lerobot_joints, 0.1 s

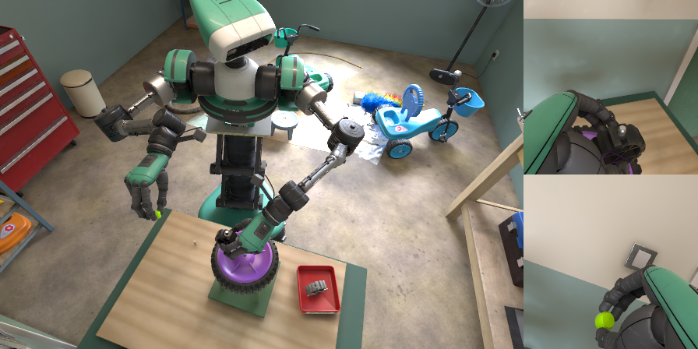R joints 88 35 -59 102 -156 85 -104, 643 -116 446, 58 10 -81, 78 -34 52, 15, tips 15 31 124, 24 61 125, 6 60 125, -10 44 56, -22 42 51. L joints 88 40 -75 79 101 -47 31, 626 48 298, -15 -64 -75, -97 25 -1, 36, tips 15 -21 124, 24 -72 125, 6 -72 126, -10 -40 62, -22 -39 58. Torso joints 259. Base. Camera 972 137 1018, -63 -2 -78, -7 100 3
{"right_j1.pos": 87.7, "right_j2.pos": 34.7, "right_j3.pos": -58.6, "right_j4.pos": 102.3, "right_j5.pos": -156.4, "right_j6.pos": 84.5, "right_j7.pos": -104.3, "right_grip.pos": 15, "right_thumb_x.pos": 14.7, "right_thumb_y.pos": 31.0, "right_thumb_z.pos": 123.9, "right_index_x.pos": 23.9, "right_index_y.pos": 61.2, "right_index_z.pos": 125.2, "right_middle_x.pos": 5.6, "right_middle_y.pos": 60.1, "right_middle_z.pos": 125.3, "right_ring_x.pos": -10.3, "right_ring_y.pos": 43.5, "right_ring_z.pos": 55.6, "right_little_x.pos": -22.3, "right_little_y.pos": 42.3, "right_little_z.pos": 50.8, "left_j1.pos": 87.7, "left_j2.pos": 39.8, "left_j3.pos": -74.7, "left_j4.pos": 79.1, "left_j5.pos": 100.9, "left_j6.pos": -47.5, "left_j7.pos": 31.3, "left_grip.pos": 38, "left_thumb_x.pos": 15.3, "left_thumb_y.pos": -21.2, "left_thumb_z.pos": 124.3, "left_index_x.pos": 23.8, "left_index_y.pos": -72.1, "left_index_z.pos": 125.1, "left_middle_x.pos": 6.5, "left_middle_y.pos": -72.5, "left_middle_z.pos": 125.5, "left_ring_x.pos": -10.2, "left_ring_y.pos": -40.0, "left_ring_z.pos": 62.1, "left_little_x.pos": -21.6, "left_little_y.pos": -39.4, "left_little_z.pos": 57.6, "t1.pos": 259.3, "forward.pos": 0.0, "left.pos": 0.0, "turn_left.pos": 0.0}

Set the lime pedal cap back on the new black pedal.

{"right_j1.pos": 87.7, "right_j2.pos": 34.7, "right_j3.pos": -58.6, "right_j4.pos": 102.3, "right_j5.pos": -156.4, "right_j6.pos": 84.5, "right_j7.pos": -104.3, "right_grip.pos": 0, "right_thumb_x.pos": 15.4, "right_thumb_y.pos": 39.3, "right_thumb_z.pos": 121.8, "right_index_x.pos": 22.8, "right_index_y.pos": 55.6, "right_index_z.pos": 123.5, "right_middle_x.pos": 5.6, "right_middle_y.pos": 56.4, "right_middle_z.pos": 124.0, "right_ring_x.pos": -10.4, "right_ring_y.pos": 43.7, "right_ring_z.pos": 55.1, "right_little_x.pos": -21.9, "right_little_y.pos": 42.3, "right_little_z.pos": 51.0, "left_j1.pos": 87.7, "left_j2.pos": 39.9, "left_j3.pos": -74.7, "left_j4.pos": 79.1, "left_j5.pos": 100.9, "left_j6.pos": -47.5, "left_j7.pos": 31.3, "left_grip.pos": 37, "left_thumb_x.pos": 15.5, "left_thumb_y.pos": -20.5, "left_thumb_z.pos": 124.3, "left_index_x.pos": 23.8, "left_index_y.pos": -72.2, "left_index_z.pos": 125.1, "left_middle_x.pos": 6.4, "left_middle_y.pos": -72.0, "left_middle_z.pos": 125.5, "left_ring_x.pos": -10.1, "left_ring_y.pos": -39.8, "left_ring_z.pos": 65.2, "left_little_x.pos": -21.1, "left_little_y.pos": -39.5, "left_little_z.pos": 58.6, "t1.pos": 259.2, "forward.pos": 0.0, "left.pos": 0.2, "turn_left.pos": 0.0}
